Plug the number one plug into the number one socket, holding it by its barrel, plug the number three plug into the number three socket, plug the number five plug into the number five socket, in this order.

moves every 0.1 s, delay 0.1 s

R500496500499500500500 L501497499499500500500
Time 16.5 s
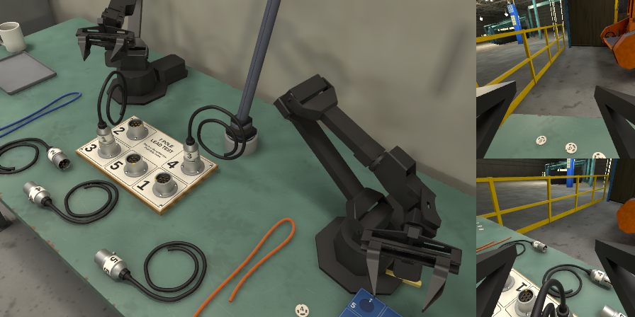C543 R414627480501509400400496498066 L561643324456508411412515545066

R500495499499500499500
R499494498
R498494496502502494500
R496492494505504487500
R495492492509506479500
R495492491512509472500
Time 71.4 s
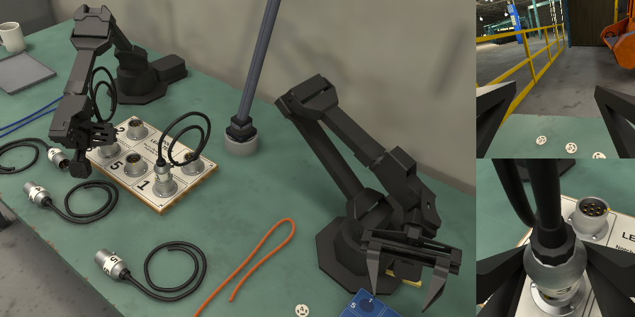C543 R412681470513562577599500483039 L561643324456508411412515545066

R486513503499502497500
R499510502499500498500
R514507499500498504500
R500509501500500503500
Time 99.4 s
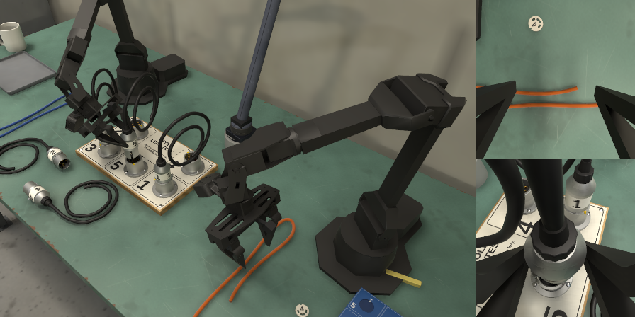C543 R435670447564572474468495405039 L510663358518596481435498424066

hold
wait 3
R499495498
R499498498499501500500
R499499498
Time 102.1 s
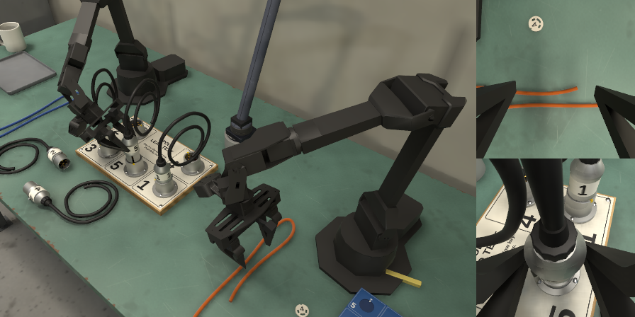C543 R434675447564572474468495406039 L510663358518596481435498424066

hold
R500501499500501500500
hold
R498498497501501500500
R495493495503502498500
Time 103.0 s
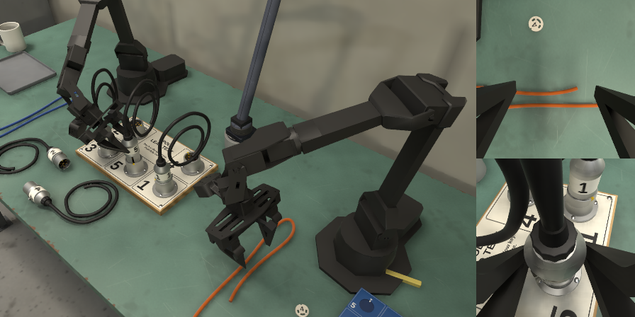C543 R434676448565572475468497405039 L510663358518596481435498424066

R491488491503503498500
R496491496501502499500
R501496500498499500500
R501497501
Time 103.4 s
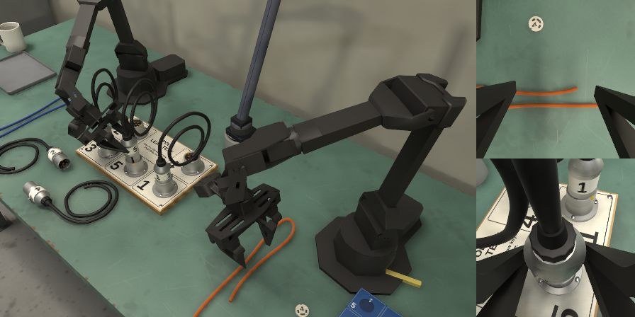C543 R434675447566572477467500406039 L510663358518596481435498424066

R501496501
hold
hold
hold
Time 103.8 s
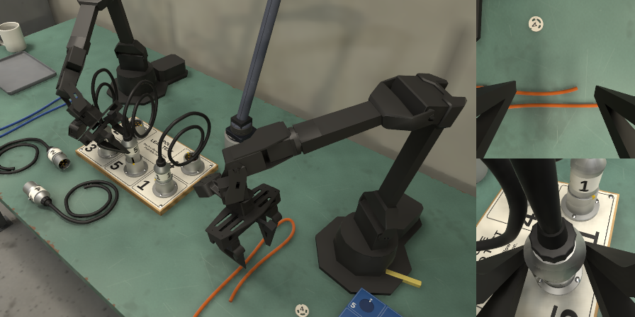C543 R434676448566572477468499405039 L510663358518596481435498424066

hold
hold
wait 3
R502501499
R503509499500500500500
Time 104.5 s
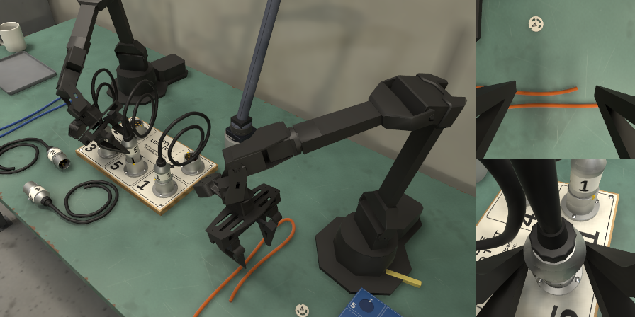C543 R434676448566572477468499405039 L510663358518596481435498424066

R503515500501500501500
R502518501502500500500
R497514498503501500500
R494512497504501500500
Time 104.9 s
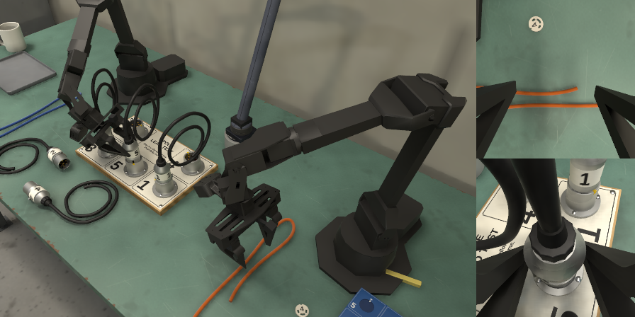C543 R434679447566572477467500406039 L510663358518596481435498424066

R505516509501497502500
R513520518498494504500 L500492499
R501513505501498503500
R487504492506502501500
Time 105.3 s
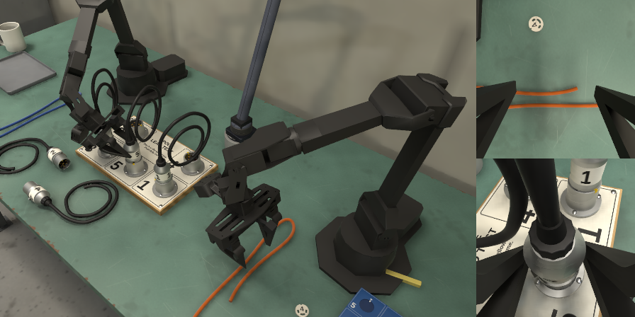C543 R435680448565572474467497406039 L510663357518596481435498424066

R499510502505498501500
R511515514500494503500
R500509502500499502500
R488503490504502501500
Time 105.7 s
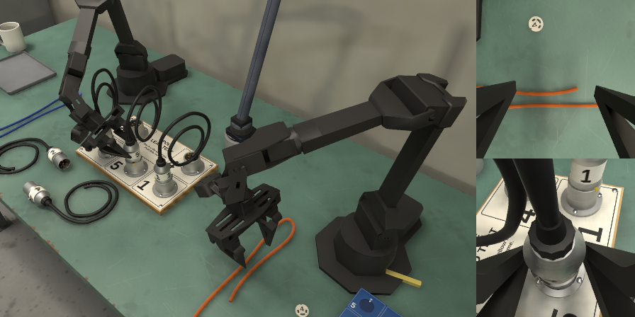C543 R435680447565572476467498406039 L510663357518596481435498424066

R499510501504499501500
R510517514499495503500
R498512503499499502500
R485507491503503501500
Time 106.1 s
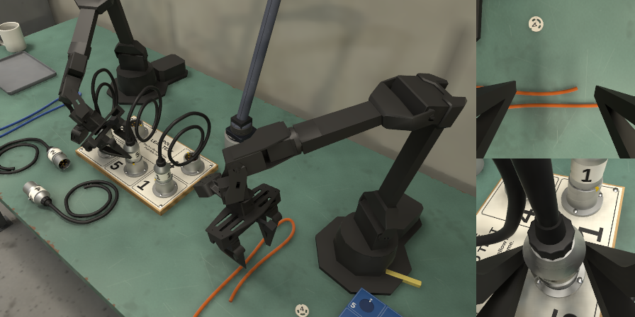C543 R435680447565572476467498406039 L510663357518596481435498424066

R497514503503499501500
R510522515500495503500
R499515504500499502500
R487509492505503501500
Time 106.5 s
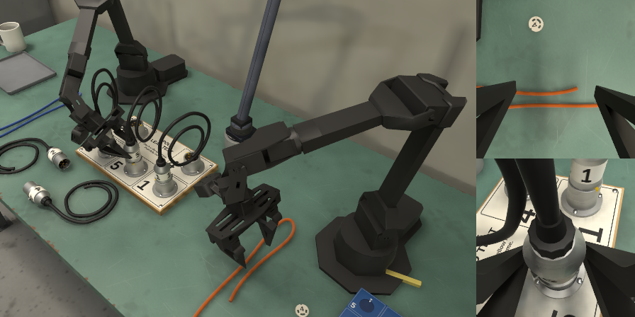C543 R435681447566571475467498406039 L510663357518596481435498424066

R499515503504499502500
R511521515501495504500
R500515504501499503500
R488509493505502501500
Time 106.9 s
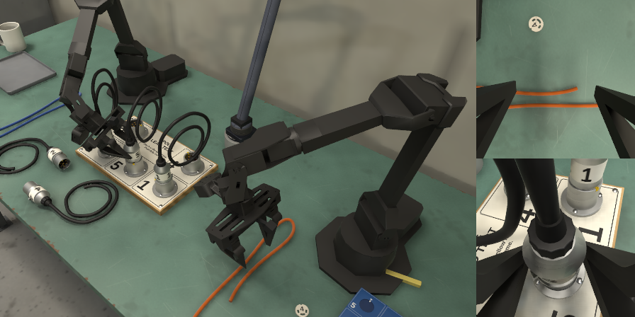C543 R435681447565571475467498406039 L510663357518596481435498424066

R500514505504498502500
R511519518500495503500
R499513508501499502500
R486507496505502501500
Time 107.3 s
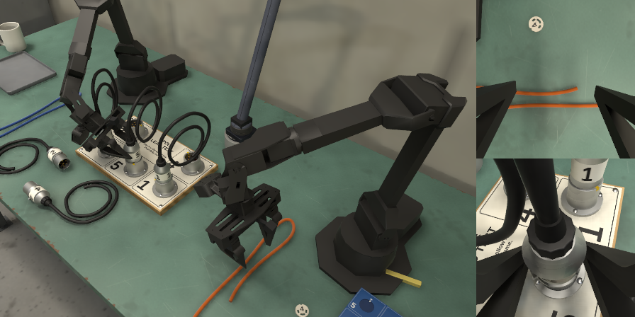C543 R435681447565571475467497406039 L510663357518596481435498424066

R497513507505498502500
R509519519502495503500
R496514507502499503500
R484509493506502501500
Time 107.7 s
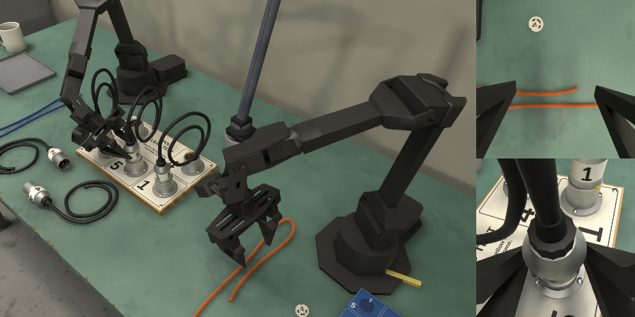C543 R435681448565571475467497406039 L510663357518596481435498424066

R496514504505498502500
R508520517501495503500
R497513506501499503500
R484507493505502501500
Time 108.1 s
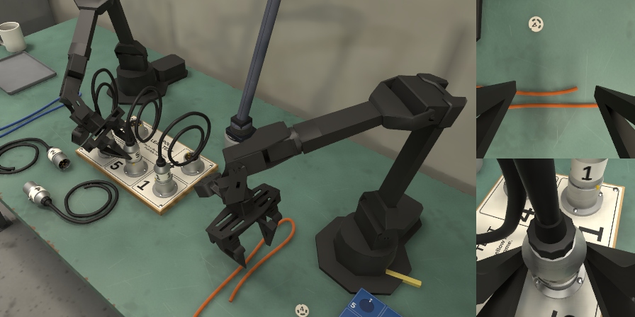C543 R435681448566571475467497406039 L510663357518596481435498424066

R496514504505499502500
R508521517501495504500
R496513507501499503500
R484506496505502501500
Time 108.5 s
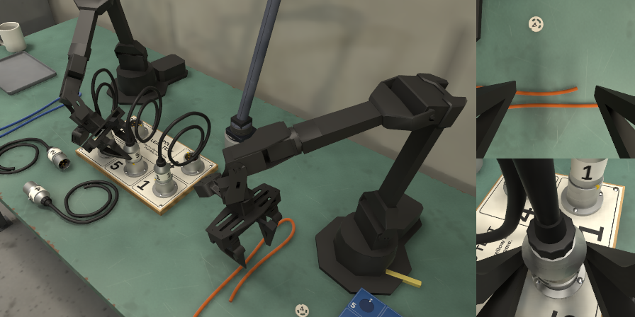C543 R435682448566571476467498405039 L510663357518596481435498424066

R496513507505499502500
R510521521501494504500
R507519518499496504500
R501516510503498503500
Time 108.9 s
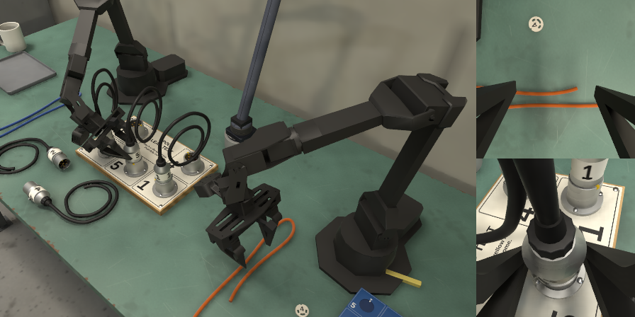C543 R435682448565571474467496406039 L510663357518596481435498424066

R499514508
R499514507507498501500
hold
hold
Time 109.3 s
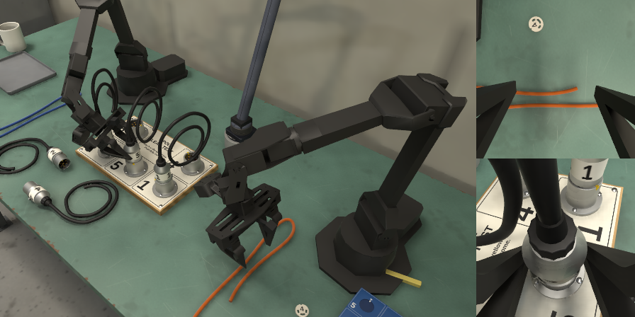C543 R434682448565571475467497406039 L510663357518596481435498424066

hold
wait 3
R493512502506500501500
R490512500507501500500
R502519512504498502500
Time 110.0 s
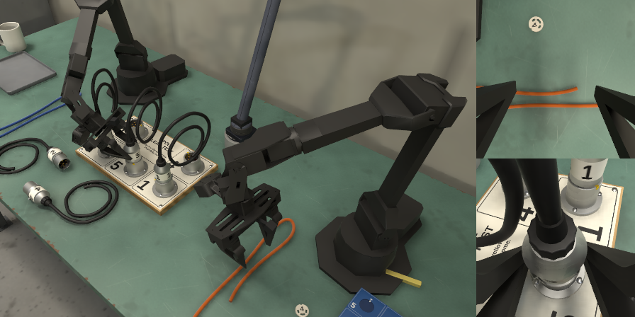C543 R434682447566571476467499406039 L510663357518596481435498424066

R511524522501494504500
R498518509503499503500
R485511496508503501500
R495518508507498501500
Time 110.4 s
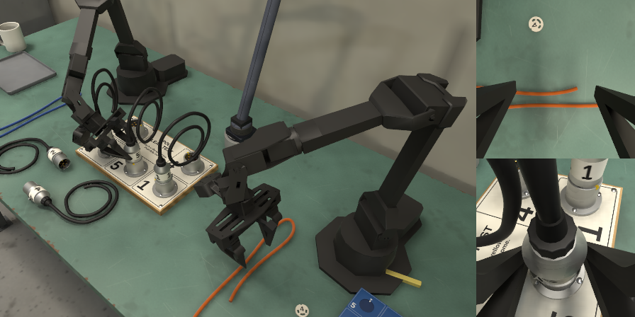C543 R435682448566571474466496406039 L510663357518596481435498424066

R506524520503494503500
R494516508503498503500
R482509495506503502500
R495515508506498503500
